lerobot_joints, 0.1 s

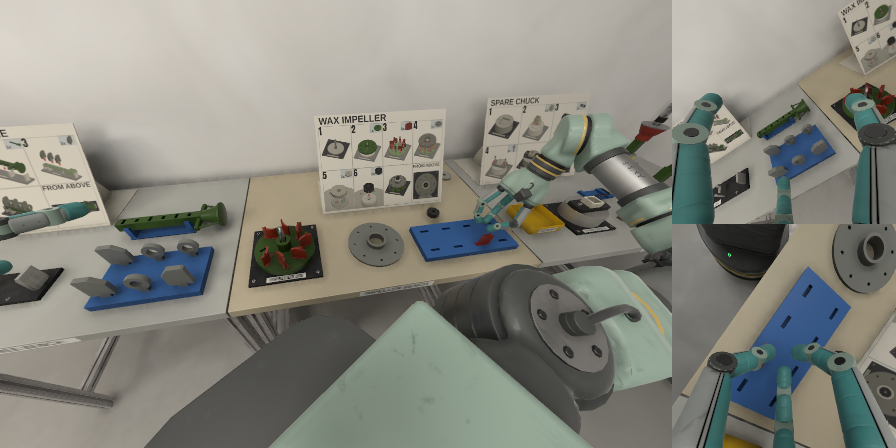R joints 108 121 -91 96 -124 129 135, 154 -622 102, 17 30 -94, 92 -39 4, 21, tips 0 -20 147, 16 9 146, -16 9 146. L joints 93 57 -57 140 -134 78 -60, 465 122 349, 73 -56 -40, -61 -79 0, 142, tips 0 82 147, 71 -41 147, -71 -41 147. Torso joints 302. Base. Head -40 46. Camera 85 -53 518, 54 -44 -72, -64 -77 0
{"right_j1.pos": 107.7, "right_j2.pos": 121.3, "right_j3.pos": -90.6, "right_j4.pos": 95.7, "right_j5.pos": -123.8, "right_j6.pos": 129.4, "right_j7.pos": 134.5, "right_grip.pos": 15, "right_thumb_x.pos": 0.0, "right_thumb_y.pos": -19.6, "right_thumb_z.pos": 146.6, "right_index_x.pos": 15.7, "right_index_y.pos": 9.1, "right_index_z.pos": 146.2, "right_middle_x.pos": -15.7, "right_middle_y.pos": 9.1, "right_middle_z.pos": 146.3, "left_j1.pos": 92.6, "left_j2.pos": 57.3, "left_j3.pos": -57.1, "left_j4.pos": 139.9, "left_j5.pos": -134.2, "left_j6.pos": 78.2, "left_j7.pos": -59.5, "left_grip.pos": 100, "left_thumb_x.pos": 0.0, "left_thumb_y.pos": 82.0, "left_thumb_z.pos": 146.6, "left_index_x.pos": 71.1, "left_index_y.pos": -41.0, "left_index_z.pos": 146.5, "left_middle_x.pos": -71.1, "left_middle_y.pos": -41.0, "left_middle_z.pos": 146.5, "t1.pos": 301.8, "forward.pos": 0.0, "left.pos": 0.0, "turn_left.pos": 0.0, "pan.pos": -39.5, "tilt.pos": 45.6}

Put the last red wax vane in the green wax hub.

{"right_j1.pos": 108.1, "right_j2.pos": 122.4, "right_j3.pos": -92.9, "right_j4.pos": 89.8, "right_j5.pos": -123.5, "right_j6.pos": 128.1, "right_j7.pos": 135.6, "right_grip.pos": 15, "right_thumb_x.pos": 0.0, "right_thumb_y.pos": -20.1, "right_thumb_z.pos": 146.4, "right_index_x.pos": 15.3, "right_index_y.pos": 9.3, "right_index_z.pos": 146.4, "right_middle_x.pos": -16.0, "right_middle_y.pos": 9.2, "right_middle_z.pos": 146.5, "left_j1.pos": 92.5, "left_j2.pos": 57.3, "left_j3.pos": -57.1, "left_j4.pos": 139.9, "left_j5.pos": -134.2, "left_j6.pos": 78.2, "left_j7.pos": -59.6, "left_grip.pos": 100, "left_thumb_x.pos": 0.0, "left_thumb_y.pos": 82.0, "left_thumb_z.pos": 146.6, "left_index_x.pos": 71.1, "left_index_y.pos": -41.0, "left_index_z.pos": 146.5, "left_middle_x.pos": -71.1, "left_middle_y.pos": -41.0, "left_middle_z.pos": 146.5, "t1.pos": 301.8, "forward.pos": 0.0, "left.pos": 0.0, "turn_left.pos": 0.0, "pan.pos": -39.5, "tilt.pos": 45.6}
